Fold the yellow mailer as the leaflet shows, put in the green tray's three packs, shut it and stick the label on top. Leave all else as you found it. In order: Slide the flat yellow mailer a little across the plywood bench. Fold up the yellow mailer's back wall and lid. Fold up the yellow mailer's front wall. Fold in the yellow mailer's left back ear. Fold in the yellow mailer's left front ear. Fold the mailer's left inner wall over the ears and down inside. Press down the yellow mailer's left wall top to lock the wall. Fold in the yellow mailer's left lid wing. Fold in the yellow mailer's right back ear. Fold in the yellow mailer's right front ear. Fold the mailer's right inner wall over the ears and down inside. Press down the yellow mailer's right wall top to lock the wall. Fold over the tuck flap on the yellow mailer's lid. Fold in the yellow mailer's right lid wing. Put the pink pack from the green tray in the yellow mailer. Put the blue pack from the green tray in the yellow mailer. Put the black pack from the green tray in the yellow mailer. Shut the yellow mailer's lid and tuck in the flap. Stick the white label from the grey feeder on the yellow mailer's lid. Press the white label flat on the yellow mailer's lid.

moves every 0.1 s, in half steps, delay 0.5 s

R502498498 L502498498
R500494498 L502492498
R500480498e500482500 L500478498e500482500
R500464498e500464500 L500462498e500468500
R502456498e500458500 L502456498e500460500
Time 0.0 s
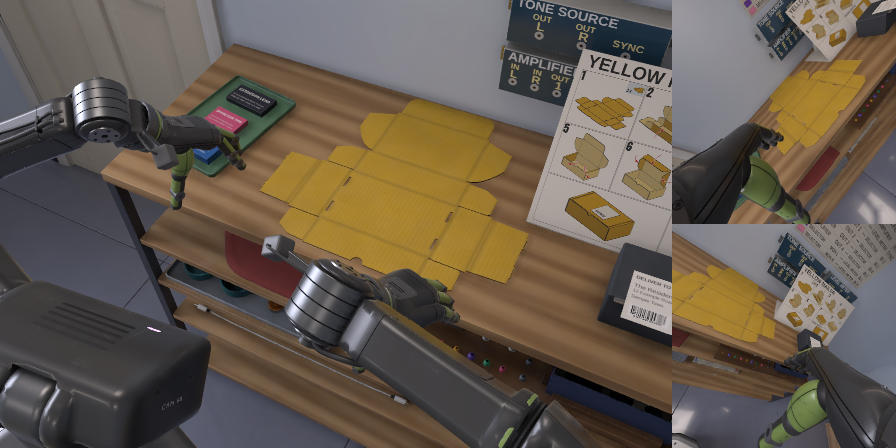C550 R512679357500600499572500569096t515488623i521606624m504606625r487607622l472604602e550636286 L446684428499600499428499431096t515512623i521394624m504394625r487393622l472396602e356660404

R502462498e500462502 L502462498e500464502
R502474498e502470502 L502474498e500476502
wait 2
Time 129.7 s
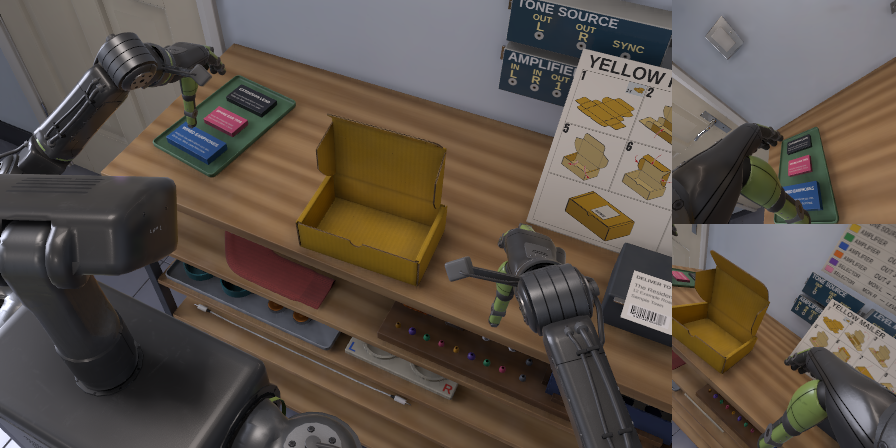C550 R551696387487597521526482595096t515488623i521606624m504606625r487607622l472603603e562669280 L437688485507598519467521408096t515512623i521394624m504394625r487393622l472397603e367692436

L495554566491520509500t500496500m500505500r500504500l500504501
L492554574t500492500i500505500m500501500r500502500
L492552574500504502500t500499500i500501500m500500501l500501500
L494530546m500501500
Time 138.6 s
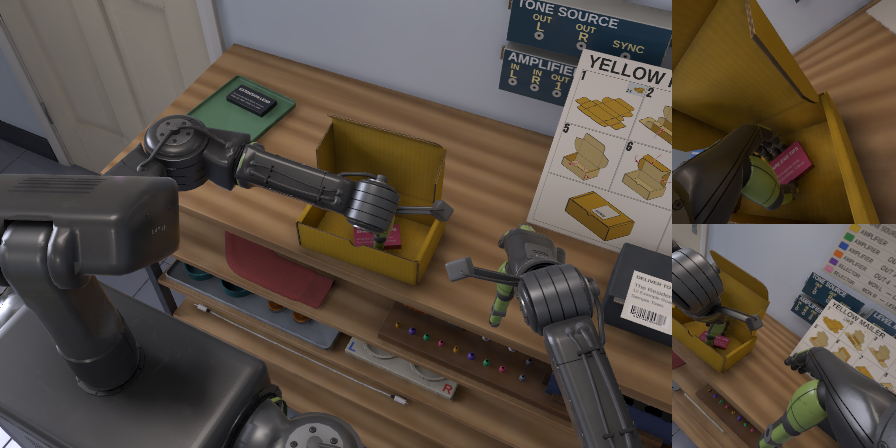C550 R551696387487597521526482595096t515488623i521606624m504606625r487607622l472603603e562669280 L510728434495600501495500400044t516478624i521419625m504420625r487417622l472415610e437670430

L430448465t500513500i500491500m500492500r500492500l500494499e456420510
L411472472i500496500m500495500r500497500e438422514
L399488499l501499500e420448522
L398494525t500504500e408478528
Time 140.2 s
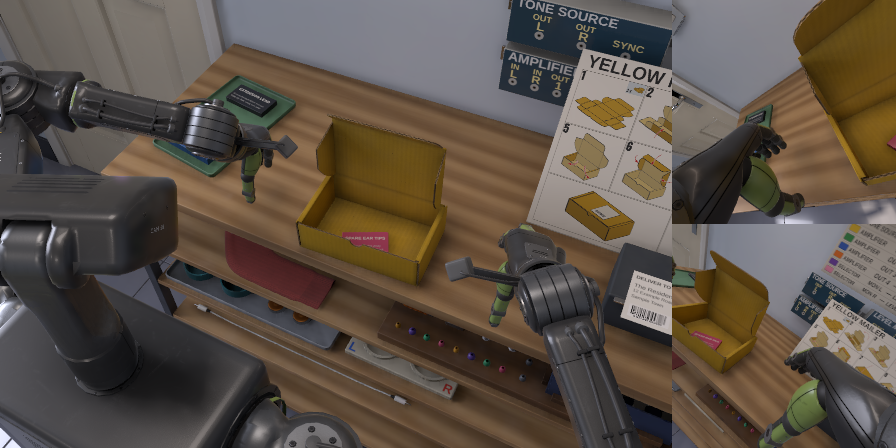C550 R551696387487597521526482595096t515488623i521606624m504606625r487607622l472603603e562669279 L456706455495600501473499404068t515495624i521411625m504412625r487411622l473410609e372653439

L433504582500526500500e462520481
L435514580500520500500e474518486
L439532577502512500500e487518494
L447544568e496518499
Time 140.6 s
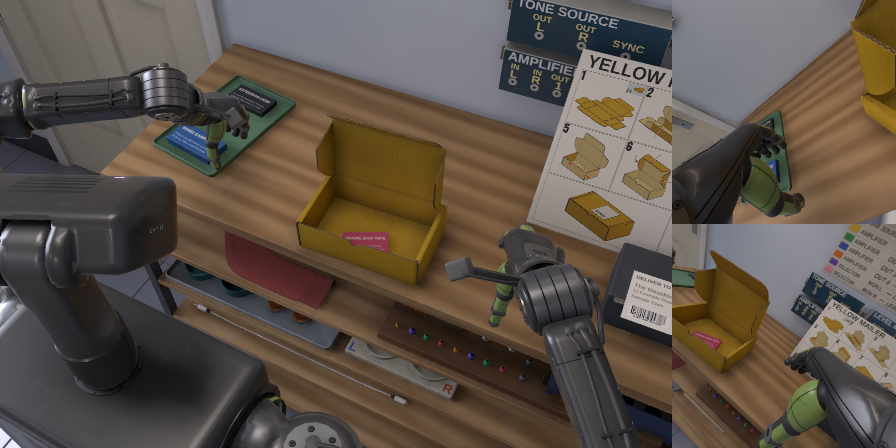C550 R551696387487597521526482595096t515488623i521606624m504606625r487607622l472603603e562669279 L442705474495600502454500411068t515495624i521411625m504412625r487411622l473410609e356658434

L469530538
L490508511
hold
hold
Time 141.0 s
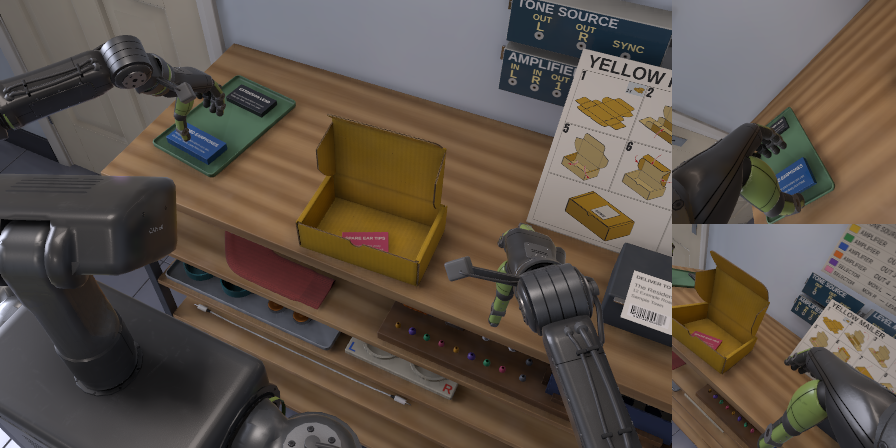C550 R551696387487597521526482595096t515488623i521606624m504606625r487607622l472603603e562669279 L428707492496600502439499421068t515495624i521411625m504412625r487411622l473410609e350662431

hold
hold
hold
L502498498
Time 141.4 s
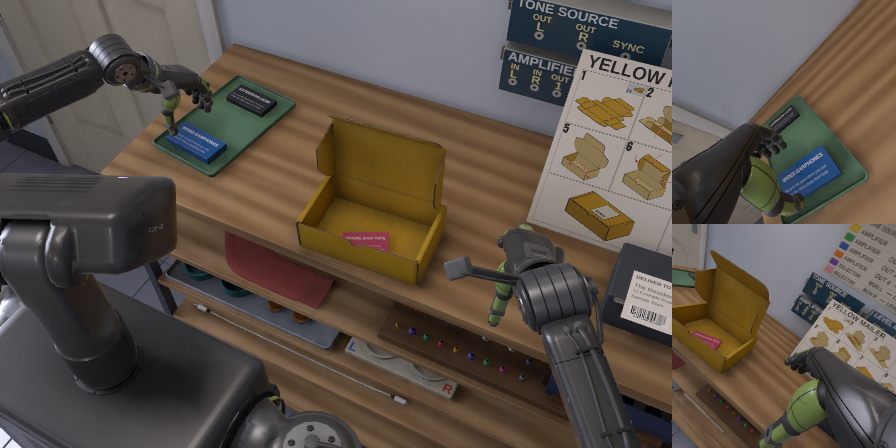C550 R551696387487597521526483595096t515488623i521606624m504606625r487607622l472603603e562669280 L423713499496600503438499421068t515495624i521411625m504412625r487411622l473410609e350663431

hold
hold
hold
L500540498
L500576498
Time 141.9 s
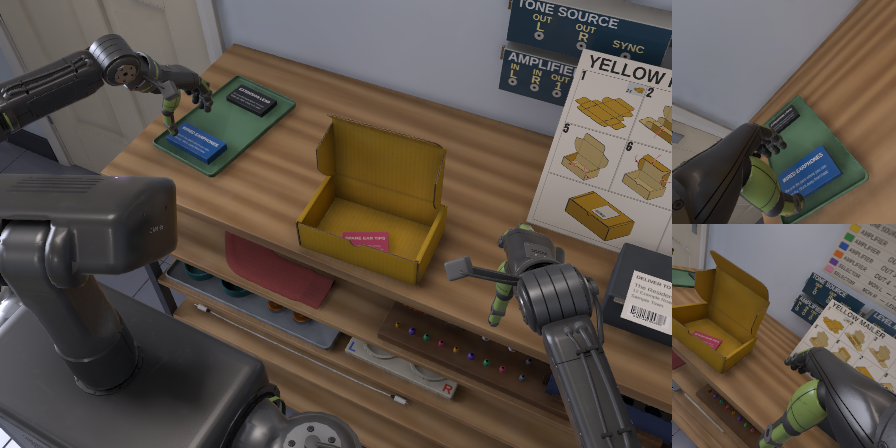C550 R551696387487597521526482595096t515488623i521606624m504606625r487607622l472603603e562669280 L423713499495600503438500421068t515495624i521411625m504412625r487411622l473410609e350663431

L500574498
L500548498
L500522498
hold
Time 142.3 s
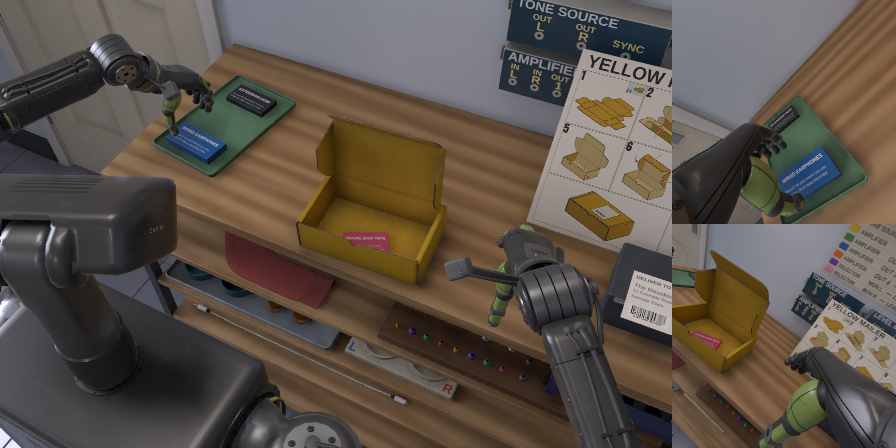C550 R551696387487597521526482595096t515488623i521606624m504606625r487607622l472603603e562669280 L423714499496600503438500421068t515495624i521411625m504412625r487411622l473410609e350663431

L498502498
hold
Lt500493500i500506500m500506500r500505500l500505500
Lt500487500i500512500m500512500r500511500l500512500
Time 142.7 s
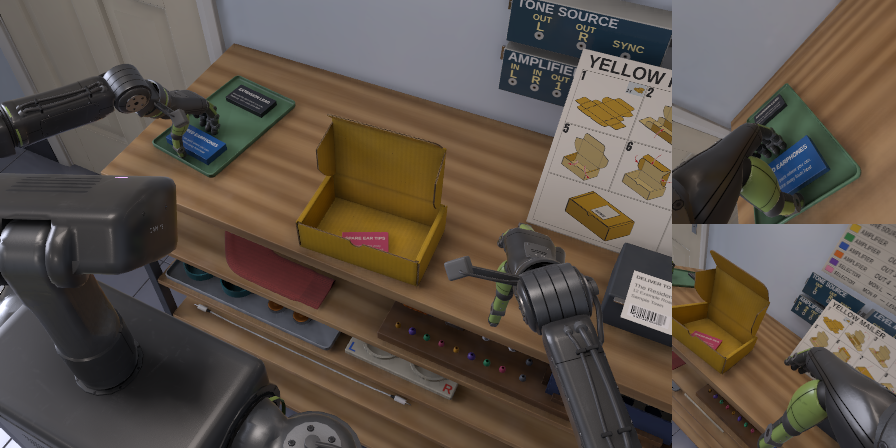C550 R551696387487597521526483595096t515488623i521606624m504606625r487607622l472603603e562669280 L423728499496600503438500421068t515495624i521412625m504412625r487411622l473410609e351668432

L498500500i500512500m500512500r500511500l500511500
L498500500t501492500i500503500m500501500r500506500l500503500
Lt501479497i500508499m500503499r500503500l500501500
Lt503465492i500515498m500507498r500505499
Lt503462490i500519497m500510498r501506499
Lt502462489i500522496m500513497l500502500
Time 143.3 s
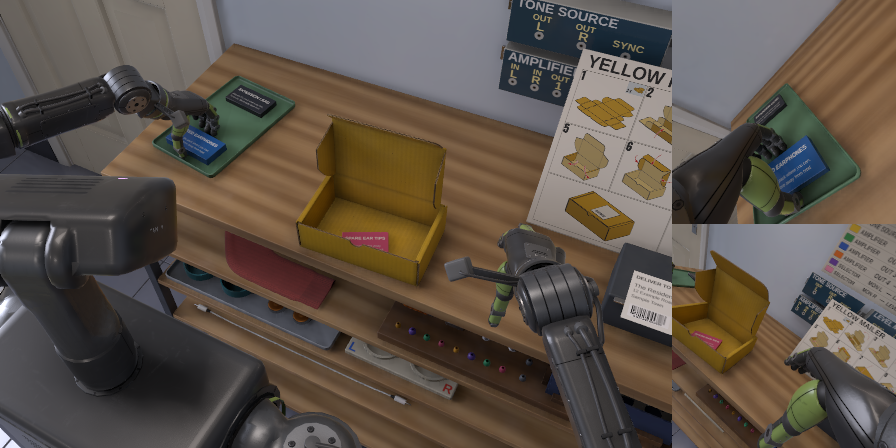C550 R551696387487597521526482595096t515488623i521606624m504606625r487607622l472603603e562669280 L423728499496600503438500421054t515488624i521418625m504420625r487418622l473419609e351668432

Li500523496m501514497l500503500
Lr500506499
Lt501464489i499521496
Lt501467490i499519496m500512497
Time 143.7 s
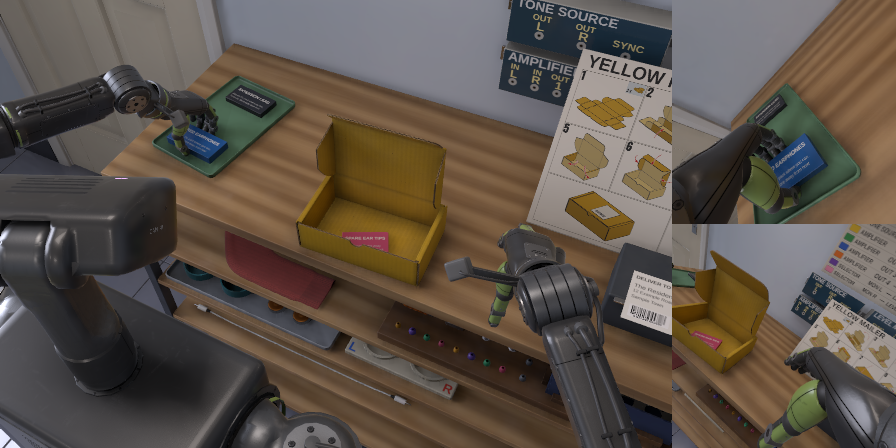C550 R551696387487597521526482595096t515488623i521606624m504606625r487607622l472603603e562669280 L423728499496600503438500421049t516484624i521420625m504420625r487421622l473421609e351668432

Lt501469492i499517497m500510498
L498494500t500473493i500516497r501505499
L498458498t500474494i500515498m500509498
L503416494t499477495i500513498m500508498r500504499e493470493
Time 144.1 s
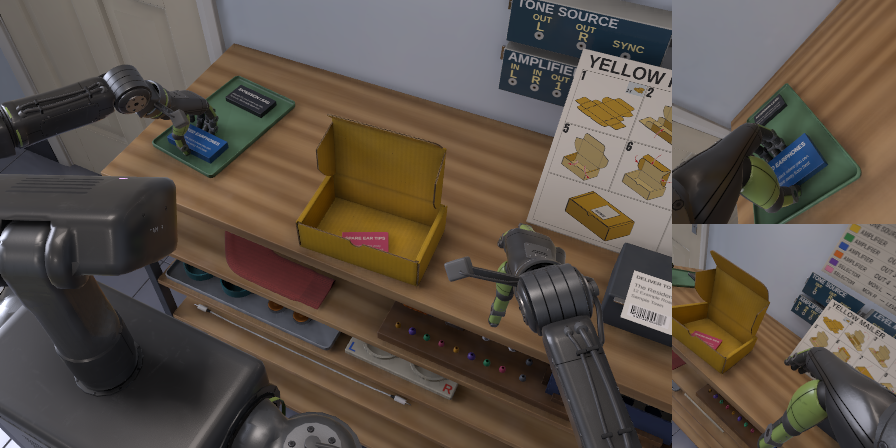C550 R551696387487597521526482595096t515488623i521606624m504606625r487607622l472603603e562669280 L423728499496600503438500421048t516484624i521421625m504421625r488421622l473424609e351668432

L512398483r500503500
L524406469500498500500t499476495
L541436447500492500500t500474494i500514498
L554466430500484500500t500471493i500516497m501509498r501504499
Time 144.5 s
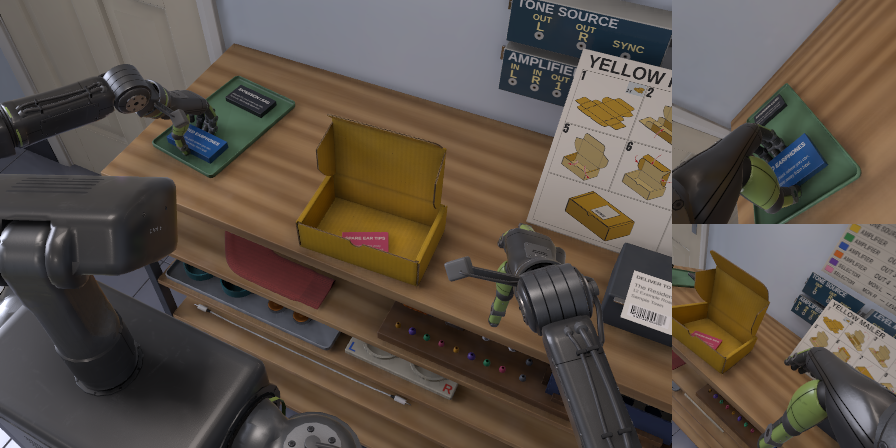C550 R551696387487597521526483595096t515488623i521606624m504606625r487607622l472603603e562669280 L423727499495600503438499421048t516484624i521421625m504421625r488422622l473424609e351668432

L559486423498478500500t501468492i500517497m501510498r500505499
L561496419498476500500t501467491i500518497m500511498e534478517
L563500418500476500500m500511498e544474520
L563502420500476500500
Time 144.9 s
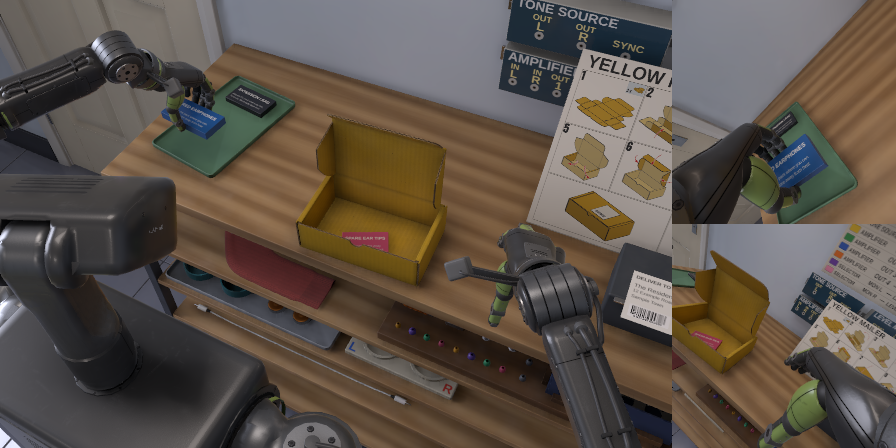C550 R551696387487597521526482595096t515488623i521606624m504606625r487607622l472603603e562669280 L429706492496600503441500419049t515485624i521421625m504421625r487421622l473424609e351661431

L561502419498474500500
L561500419498474500500t501469492i499517497m500510498
L561502419498476500500t501470493i499516498
L563502420498476500500t500472494i499515498e594474519
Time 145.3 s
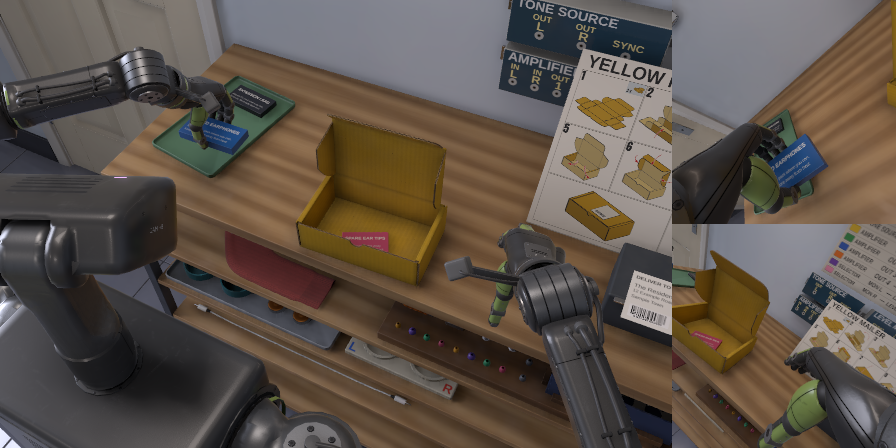C550 R551696387487597521526482595096t515488623i521606624m504606625r487607622l472603603e562669280 L442704474495600503456500410048t515484624i521421625m504421625r487421622l473424609e358657434

L561500417498476500500t500473494i500515498m501509498r501504500
L561500419500476500500t500474494
L567502424498480500500i500514498
L573502433498484500500e614490489
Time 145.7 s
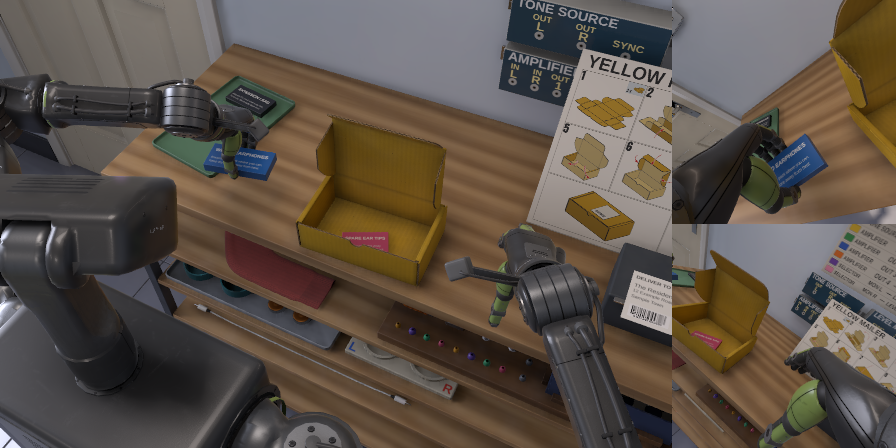C550 R551696387487597521526483595096t515488623i521606624m504606625r487607622l472603603e562669280 L455705456495600502474500403048t515484624i521421625m504421625r487422622l473424609e374653440

L582502446t500472494i500515498e610476476
L588504457500498500500e603472467
L592502464e597488464
L592504472e592504464
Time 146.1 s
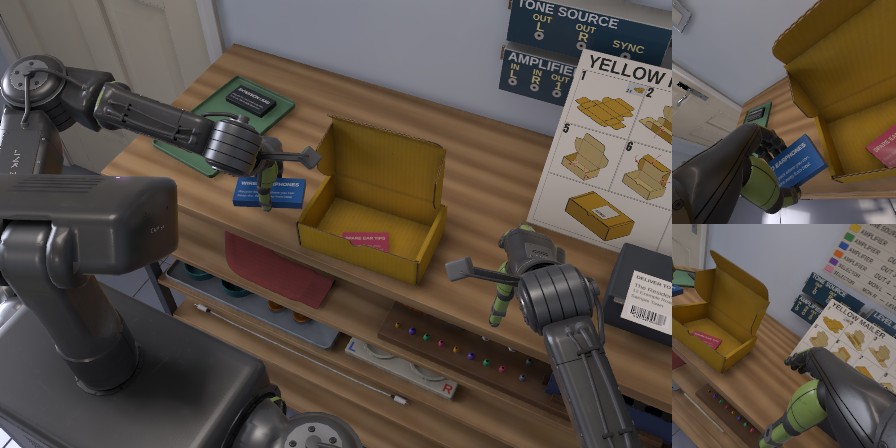C550 R551696387487597521526483595096t515488623i521606624m504606625r487607622l472603603e562669280 L470706439495600501491500400048t515485624i521421626m504421625r488421622l473424609e398649441

L591506496
L585508515
L550506517
L513500508
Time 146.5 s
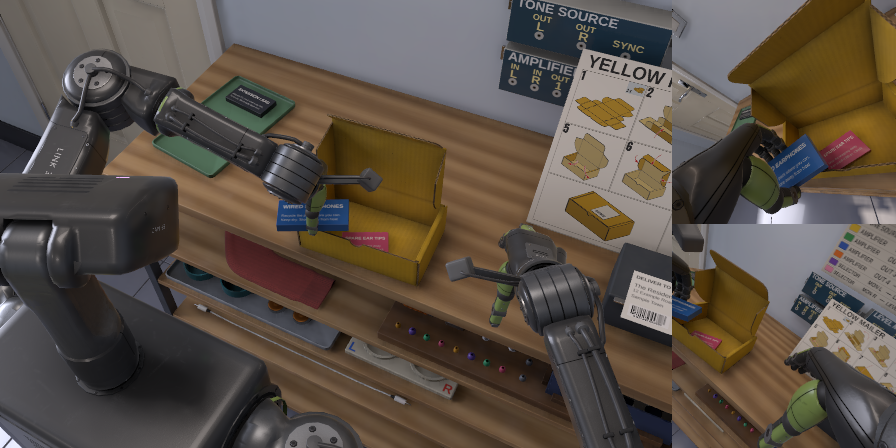C550 R551696387487597521526483595096t515488623i521606624m504606625r487607622l472603603e562669280 L487707429494600500495500400048t515485624i521421626m504421625r488421622l473424609e416645436

hold
hold
L498498500
Lt502472493
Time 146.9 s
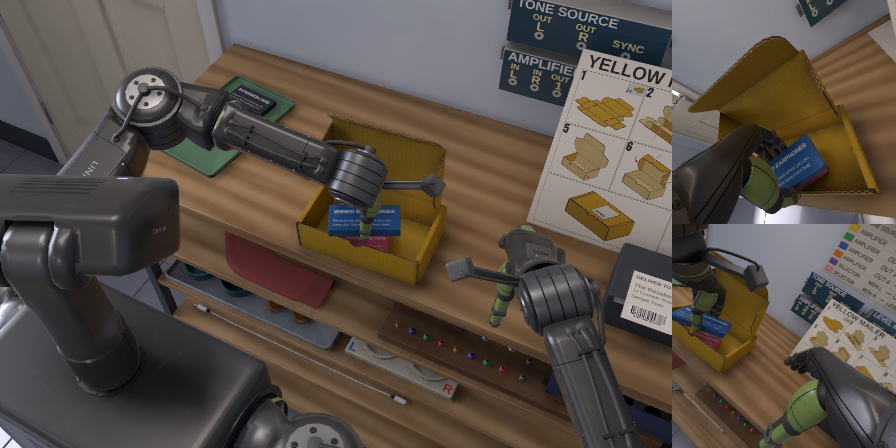C550 R551696387487597521526483595096t515488623i521606624m504606625r487607622l472603603e562669280 L506708428494600500495500400048t514485624i521421626m504421625r488421622l473424609e434648429

L503510510
L508530529
L510548532t502470493i499516497r500505499
L504560517t502469492m500510498e507556509
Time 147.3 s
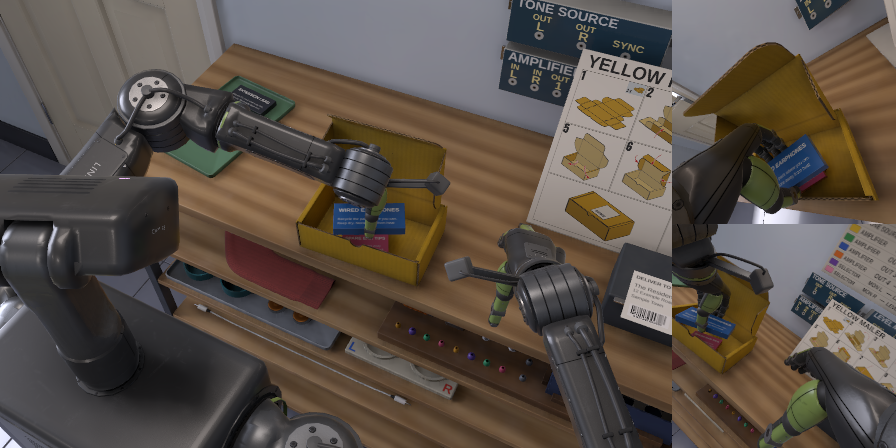C550 R551696387487597521526482595096t515488623i521606624m504606625r487607622l472603603e562669280 L507708429495600500495500400048t514485624i521421626m504421625r488421622l473424609e435648428

L500556502i499517497
L496544499i500516497
L496524497t500484498i500508499m500505499r500502500e502524502
Lt499500500i501500500m501500500r500499500e500516502
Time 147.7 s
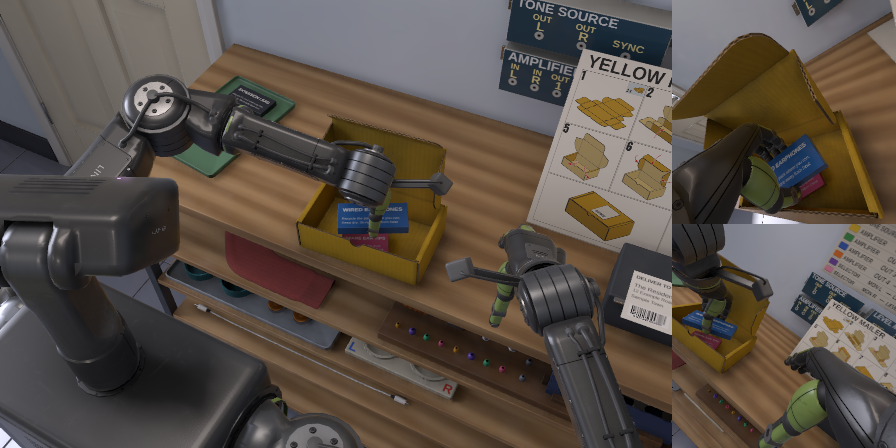C550 R551696387487597521526482595096t515488623i521606624m504606625r487607622l472603603e562669280 L509715434494600500495500400048t515485624i521421626m504421625r488421622l473424609e436653429

Lt500502500i500498500m500498500r500498500l500498500
L498502500t500504500i500496500m500496500r500496500l500495500
Lt500509500i499492500m500491500r500491500l500488500
Li500492500m500492500r500493500l500491500
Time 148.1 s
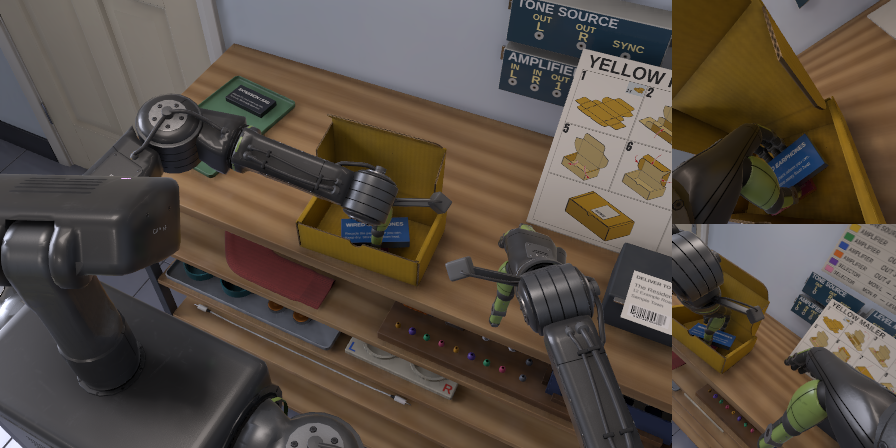C550 R551696387487597521526482595096t515488623i521606624m504606625r487607622l472603603e562669280 L509725434495600500495500400048t516485624i521421625m504421625r487422622l473424609e437662430

Lt500507500i500497500m500497500r500496500
Li500501500l500499500
Lt500499500i500502500l500499500
Lt500497500l500499500
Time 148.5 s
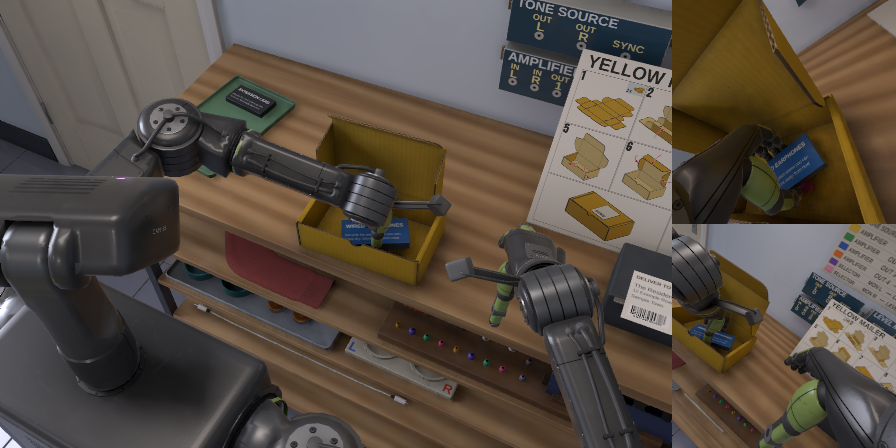C550 R551696387487597521526482595096t515488623i521606624m504606625r487607622l472603603e562669280 L509725434495600500495500400055t515488624i521418625m504418625r487418622l473421609e437662430

Ll500499500
Ll500499500
hold
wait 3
L496496499
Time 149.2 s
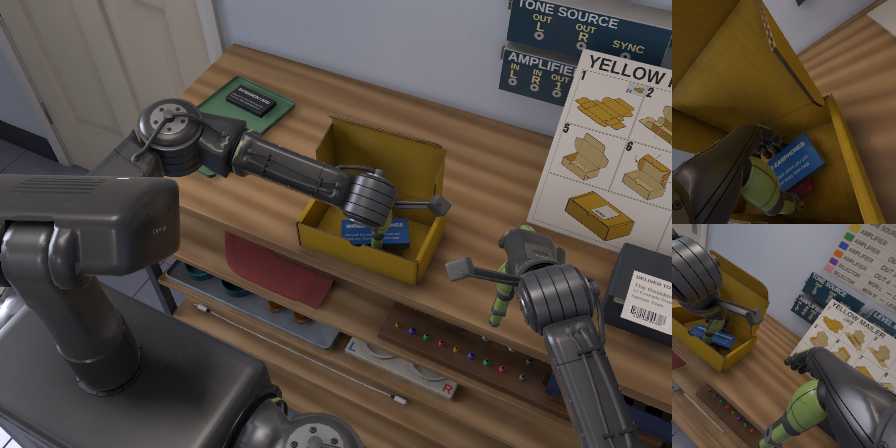C550 R551696387487597521526482595096t515488623i521606624m504606625r487607622l472603603e562669280 L509725434495600500495500400065t515493624i521413626m504413625r487413622l472411609e437662430

hold
L496498499
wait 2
L496452497r500501500
L491410493t500495500i500502500m500502500
L465412475t499500500i500499500m499500500
L437440461i500501500m500501500
L415464471t500502500e445466521
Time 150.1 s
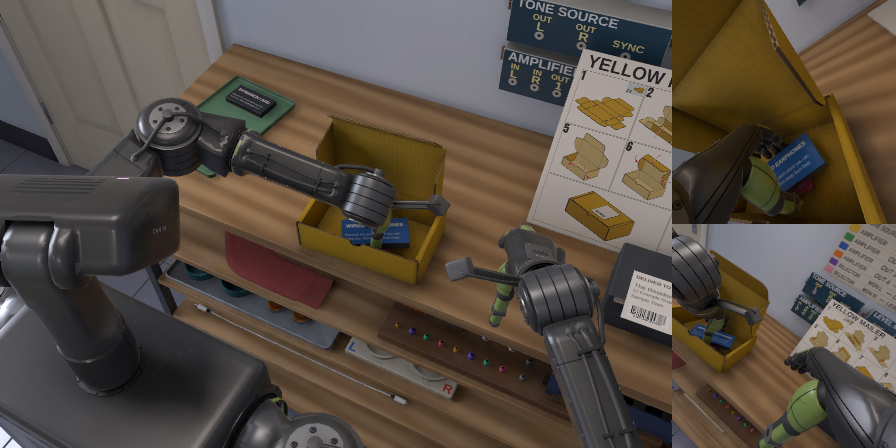C550 R551696387487597521526482595096t515488623i521606624m504606625r487607622l472603603e562669280 L509725434495600500495500400065t515493624i521413626m504413625r487413622l472411609e437662431

L403482489e429454521
L399492513e414462523
L401496533
L407498550498504502500
